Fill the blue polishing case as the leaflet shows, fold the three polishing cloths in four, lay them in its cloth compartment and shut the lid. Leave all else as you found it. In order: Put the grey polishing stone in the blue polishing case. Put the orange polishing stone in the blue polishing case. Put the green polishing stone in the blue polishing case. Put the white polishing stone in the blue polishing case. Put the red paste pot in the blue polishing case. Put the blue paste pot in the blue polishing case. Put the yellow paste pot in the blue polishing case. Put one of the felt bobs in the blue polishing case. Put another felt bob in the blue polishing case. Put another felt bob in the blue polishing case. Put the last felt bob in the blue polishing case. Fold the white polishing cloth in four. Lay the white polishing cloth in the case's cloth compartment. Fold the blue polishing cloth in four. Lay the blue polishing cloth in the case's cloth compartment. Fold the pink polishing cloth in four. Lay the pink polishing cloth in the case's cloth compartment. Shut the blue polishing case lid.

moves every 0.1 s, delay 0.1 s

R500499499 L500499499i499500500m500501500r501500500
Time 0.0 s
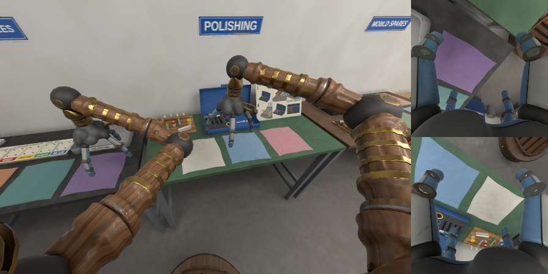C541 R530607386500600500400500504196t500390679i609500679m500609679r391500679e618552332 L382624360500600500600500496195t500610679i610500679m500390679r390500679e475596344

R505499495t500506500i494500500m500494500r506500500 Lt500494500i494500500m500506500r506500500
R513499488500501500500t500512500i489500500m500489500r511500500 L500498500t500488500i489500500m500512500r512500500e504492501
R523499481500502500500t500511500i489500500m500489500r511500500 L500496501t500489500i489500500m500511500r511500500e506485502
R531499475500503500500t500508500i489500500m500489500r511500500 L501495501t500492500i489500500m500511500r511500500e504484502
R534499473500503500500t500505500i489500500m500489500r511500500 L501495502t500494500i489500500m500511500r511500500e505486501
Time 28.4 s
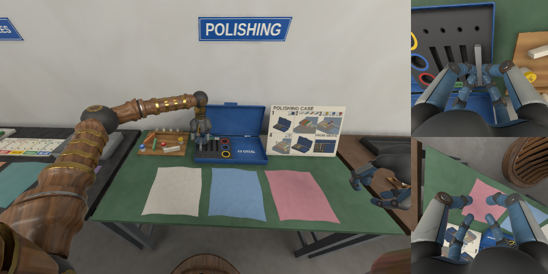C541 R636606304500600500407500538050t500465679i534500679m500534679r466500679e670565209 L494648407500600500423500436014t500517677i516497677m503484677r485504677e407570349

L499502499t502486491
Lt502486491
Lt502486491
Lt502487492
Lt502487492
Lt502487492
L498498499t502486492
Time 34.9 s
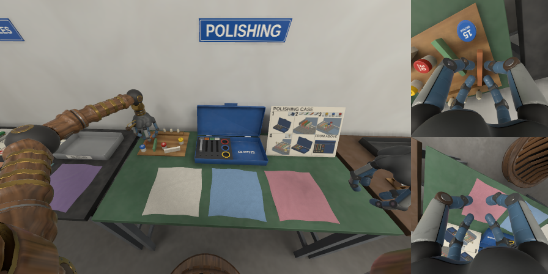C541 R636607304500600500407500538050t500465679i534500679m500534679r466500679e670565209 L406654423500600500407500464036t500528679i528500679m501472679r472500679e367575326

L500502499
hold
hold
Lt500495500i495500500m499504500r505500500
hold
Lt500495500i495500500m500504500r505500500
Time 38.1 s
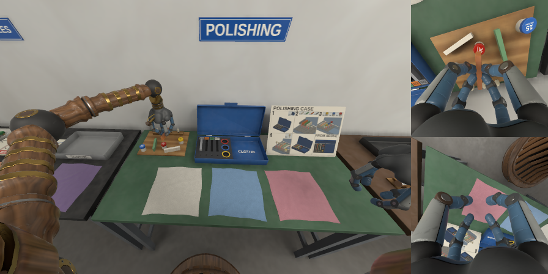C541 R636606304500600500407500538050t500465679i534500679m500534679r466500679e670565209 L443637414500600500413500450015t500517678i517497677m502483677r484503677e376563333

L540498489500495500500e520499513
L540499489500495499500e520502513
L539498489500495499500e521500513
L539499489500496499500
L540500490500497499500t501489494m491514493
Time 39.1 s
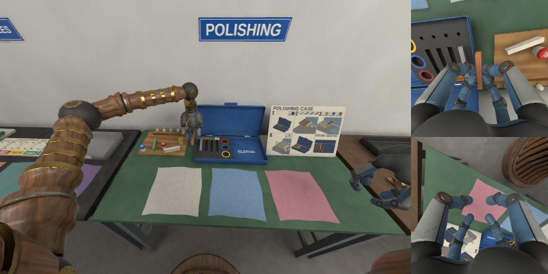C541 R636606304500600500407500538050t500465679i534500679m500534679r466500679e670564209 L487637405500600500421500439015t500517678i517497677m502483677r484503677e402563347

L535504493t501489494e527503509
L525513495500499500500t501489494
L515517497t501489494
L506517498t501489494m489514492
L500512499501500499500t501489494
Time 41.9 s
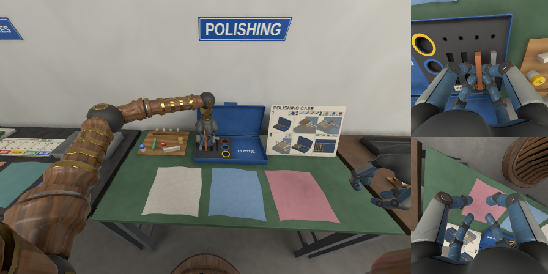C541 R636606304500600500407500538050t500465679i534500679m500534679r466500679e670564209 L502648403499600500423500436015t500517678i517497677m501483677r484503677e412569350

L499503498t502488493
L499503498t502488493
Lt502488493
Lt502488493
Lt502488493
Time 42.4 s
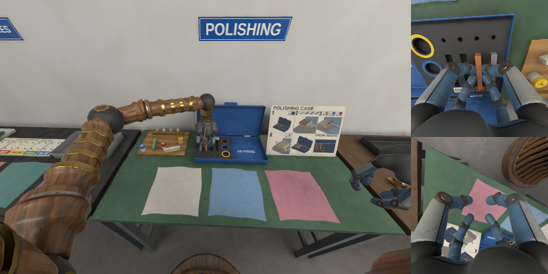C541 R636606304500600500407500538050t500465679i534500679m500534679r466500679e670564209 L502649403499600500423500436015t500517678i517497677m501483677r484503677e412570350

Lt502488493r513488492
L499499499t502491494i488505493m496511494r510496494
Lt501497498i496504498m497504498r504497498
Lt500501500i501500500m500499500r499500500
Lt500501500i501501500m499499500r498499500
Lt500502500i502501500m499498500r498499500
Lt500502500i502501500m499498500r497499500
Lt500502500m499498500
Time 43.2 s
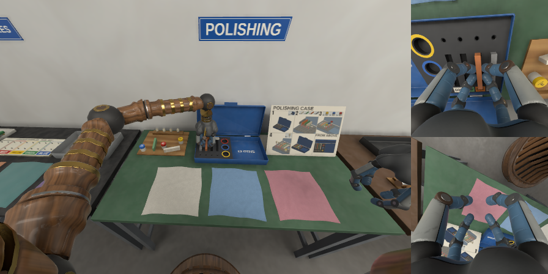C541 R636606304500600500407500538050t500465679i534500679m500534679r466500679e670564209 L502649403499600500423500436020t500520678i520496678m502480677r482503677e412570350

Li501501499
hold
Lr498499501
Lm500501500
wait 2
L499489499e502493501
L497477500500499500500e501485500
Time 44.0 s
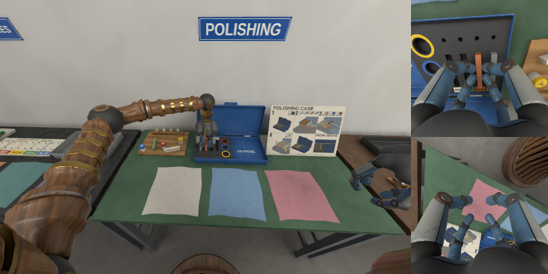C541 R636606304500600500407500538050t500465679i534500679m500534679r466500679e670565209 L502648403499600500423500436022t500521678i521497677m502479677r479502677e412569350

L487470500i500501501
L476471500500498500500t500504501i504502502m499496501r496499501
L464481501500497500500t500506501i506502502m499493501r494499501
L455493503500496500500t500506501i506502501m499493501r494498501e469497489
L452499503500496500500e469498488
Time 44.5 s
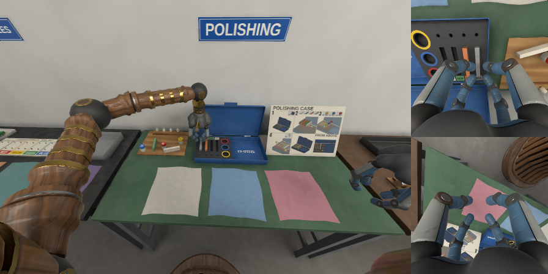C541 R636606304500600500407500538050t500465679i534500679m500534679r466500679e670565209 L487637404499600501426500433033t500527679i526499679m501474678r474501678e400563346

L452499503500496500500e470499487
L453499502499496500500e471500486
L453498503499496500500e473500486
L452499503500496500500e472501484
L452500502500497500500e475501485
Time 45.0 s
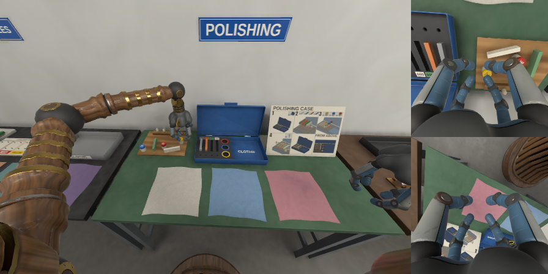C541 R636606304500600500407500538050t500465679i534500679m500534679r466500679e670565209 L459636406500600501432500427036t500528679i528499679m501472679r472500679e382562337

L452499502500497500500e476500484
L453499503500496500500e477502484
L453499502500496500500e479502485
L453500502500497500500e480500484
L452500503500497500500e483501486
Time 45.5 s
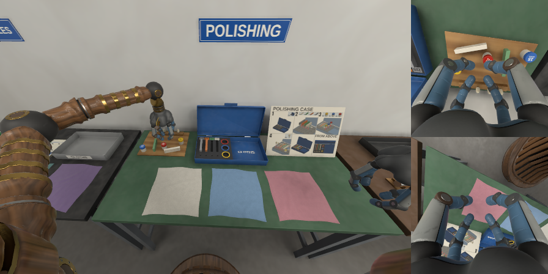C541 R636607304500600500407500538050t500465679i534500679m500534679r466500679e670565209 L435637408500600501436501423036t500528679i528499679m501472679r472500679e368563327

L454500503500497501500e485502487
L462508502500497501500e488505489
L472517501500498500500e493509494
L484519500
L495516500
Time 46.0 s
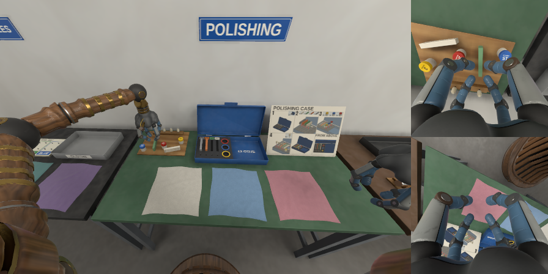C541 R636605304500600500407500538050t500465679i534500679m500534679r466500679e670565209 L417643409500600500440500420036t500528679i528499679m501472679r472500679e362565321

L500509499
hold
hold
hold
L500503499
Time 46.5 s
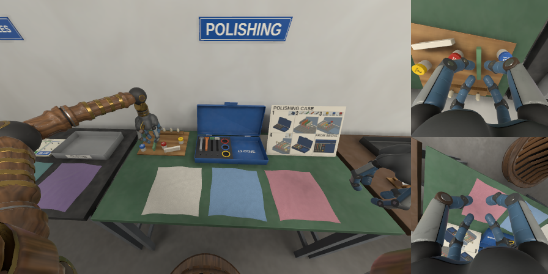C541 R636606304500600500407500538050t500465679i534500679m500534679r466500679e670565209 L418644409500600500440500420036t500528679i528499679m501472679r472500679e362567321

L500507499
L499511500
L499512500
L500513499
L500513499
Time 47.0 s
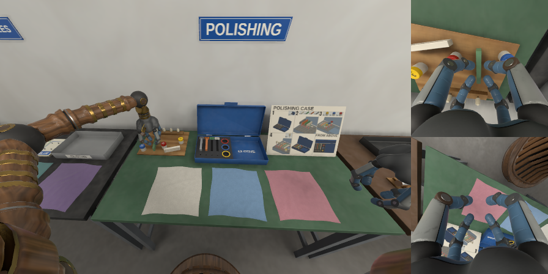C541 R636606304500600500407500538050t500465679i534500679m500534679r466500679e670565209 L418650409500600500440500420036t500528679i528499679m501472679r472500679e362570321

L500510499e503505503
L500506499e502501502
L499503499
hold
hold
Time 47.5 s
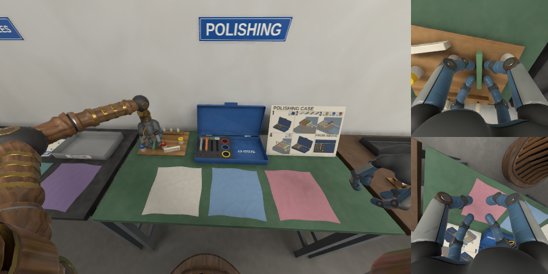C541 R636606304500600500407500538050t500465679i534500679m500534679r466500679e670565209 L418654409500600500440500420036t500528679i528499679m501472679r472500679e362572321

hold
Lt500496500i497501500m499502500r503500500
Lt500494500i495501500m499505500r505500500
Lt500494500i495500500r505500500
Lt500494500i495500500m500505500r505500500
Lt500494500i495500500m500505500r505500500
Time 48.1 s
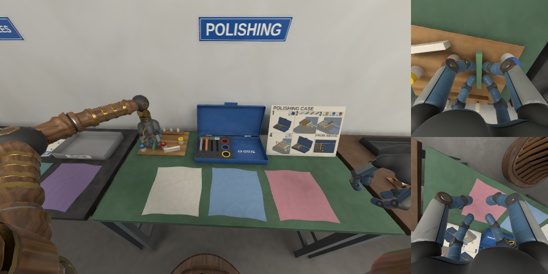C541 R636606304500600500407500538050t500465679i534500679m500534679r466500679e670565209 L418654409500600500440500420025t500521679i523500679m500477679r477500679e362572321

Lt500499500i494500500m500505500r505500500
Lt500500499i500500499m500500499r506500499
Lt500494497i495501497m500505497r504500497
Lt500489495i488501493m499512494r511499494
Lt500485493i480501490m499519491r516499491
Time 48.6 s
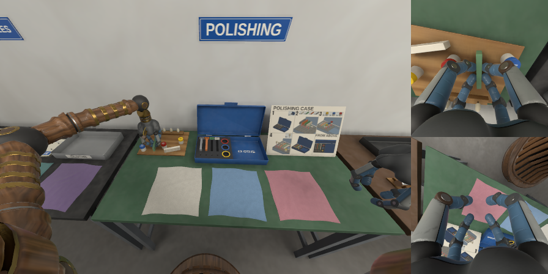C541 R636606304500600500407500538050t500465679i534500679m500534679r466500679e670565209 L418654409500600500440500420019t500518679i521498679m501479678r482501678e362572321

Lt500486493i479503489m498519490r517498491
Li481505489r515497491
Li482507490m496516491r514495492
Li482508490r513494492
Li482509490r513493492
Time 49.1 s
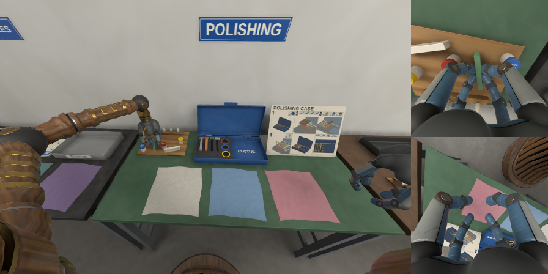C541 R636606304500600500407500538050t500465679i534500679m500534679r466500679e670565209 L418654409500600500440500420014t500516678i518496678m502482678r485503677e362572321

L500497499
L500489499i482510489m495516491r513492492
L500479499
L500469499i482511489r513491492
L504465499e504482504
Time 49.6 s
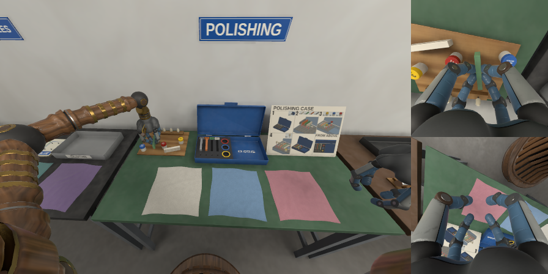C541 R636606304500600500407500538050t500465679i534500679m500534679r466500679e670565209 L418646409500600501440500420014t500516678i518496678m503482678r485503677e362568321

L517472498500501500500t501488493i482513489r513490492e509482508
L530483498500503500500
L537492498499504500500t501488493i482513489m493516491
L540496499500504500500
L540499498500503500500t501488493r512489492e521500518
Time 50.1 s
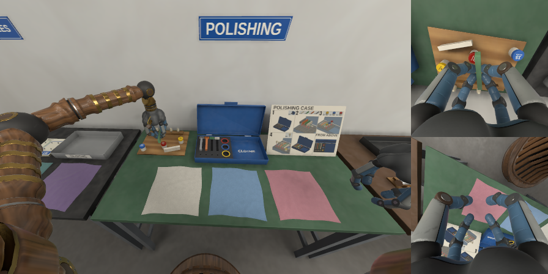C541 R636605304500600500407500538050t500465679i534500679m500534679r466500679e670564210 L434637409500600500436500424014t500516678i518496678m503482678r485502677e369563327

L539499497500503500500e522496517
L539498497500504500500
L539498498500504500500
L540497498500504499500
L540500497500504499500t501488493m492516490r513488492e525500516
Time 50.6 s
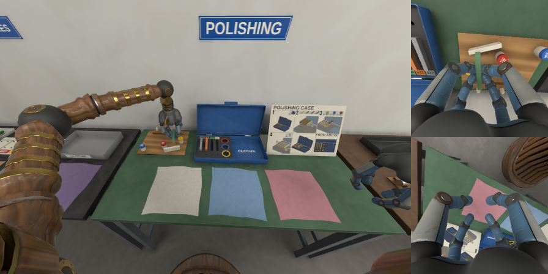C541 R636605304500600500407500538050t500465679i534500679m500534679r466500679e670564209 L457636408499600500430499428014t500516678i518496678m503482678r485502677e381562336

L539499497501503500500t501488493e527498516
L539498497501503500500t501488493m491516490e527501515
L539499495t501488493m491516491e527503514
L538498495500502499500t502488493e527501513
L538500494500502499500t502488493e529501513
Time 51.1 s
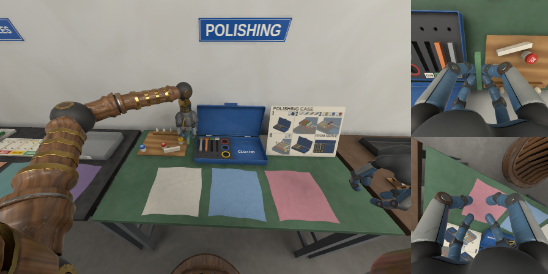C541 R636607304500600500407500538050t500465679i534500679m500534679r466500679e670565209 L479637406499600500427499432014t500516678i518496678m502482677r485502677e395563344

L539499494501502500500t502488493e530500512
L539499494501502500500t502488493m490516490e532501512
L539498494500502499500t502488493e530503510
L538499494500502499500t502488493e531501509
L536502494501502500500t502488493m490516491
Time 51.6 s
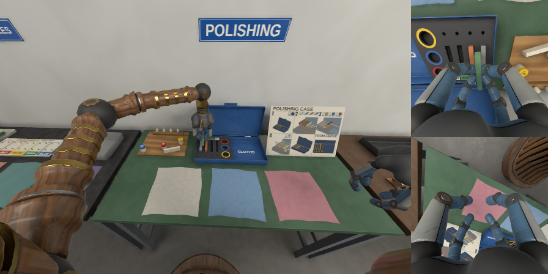C541 R636606304500600500407500538050t500465679i534500679m500534679r466500679e670565209 L501637404499600500424500435014t500516678i518496678m502482677r485502677e412563350

L529508495501502500500t502488493
L520516496t502488493m489516491
L508519498t502488493
L501515498t502488493
L499508498t502488493i482514489
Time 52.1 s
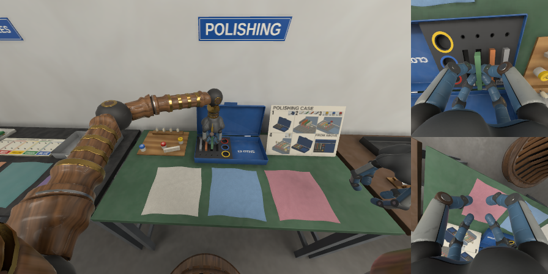C541 R636606304500600500407500538050t500465679i534500679m500534679r466500679e670564209 L511645402499600501423500436014t500516678i518496678m502482677r485502677e419567352

L499502499t502488493
L499499499t502488493
Lt502488493m488516490
Lt502488493
L498500499t502488493
L498502499t502488493
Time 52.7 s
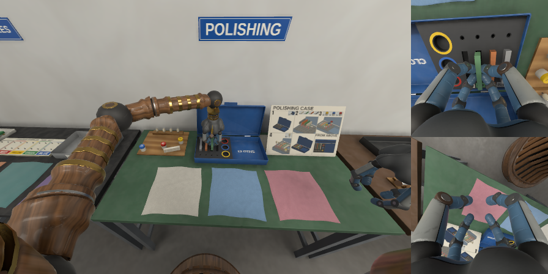C541 R636606304500600500407500538050t500465679i534500679m500534679r466500679e670564209 L511645402499600501423500436014t500516678i518496678m502482677r485502677e419568352

Lt502488493
Lt503488493
Lt503488493
Lt503488493
L498499499499500500500t503488493
L498500498t503488493
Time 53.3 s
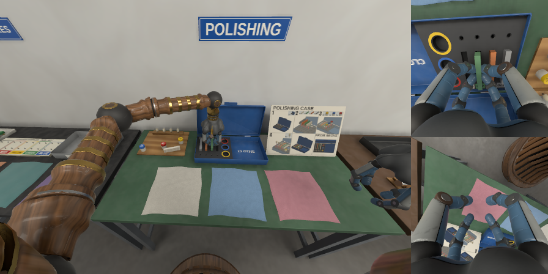C541 R636606304500600500407500538050t500465679i534500679m500534679r466500679e670564209 L510646402499600500423499436014t500516678i518496678m502482677r485502677e419569352

Lt503488493
L499500499500501500500t503488493
L499499499t503488493e503498501
Lt503488492e502497500
Lt503488492
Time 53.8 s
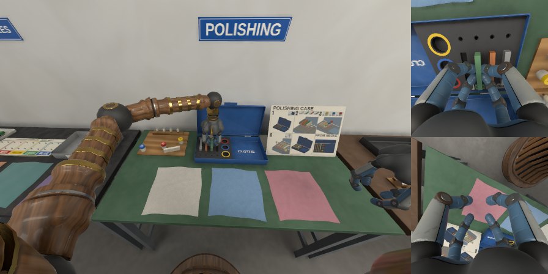C541 R636606304500600500407500538050t500465679i534500679m500534679r466500679e670565209 L510647402499600500423499437014t500516678i518496678m502482677r485502677e419568352

Lt503488493
Lt503488493
L499499500501499500500t503488493
Lt503488493
Lt503488493
Lt503488493
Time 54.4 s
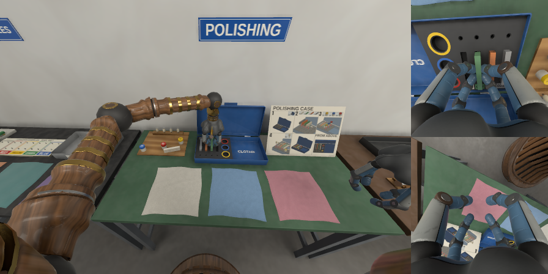C541 R636606304500600500407500538050t500465679i534500679m500534679r466500679e670565209 L510647402499600500423500436014t500516678i518496678m502482677r485502677e419568352

Lt503488493
L499500499t503488493
L499501499t503488493
L499502499t503488493
L499502499t503488493
L499503498t503488493
L499502498t503488493
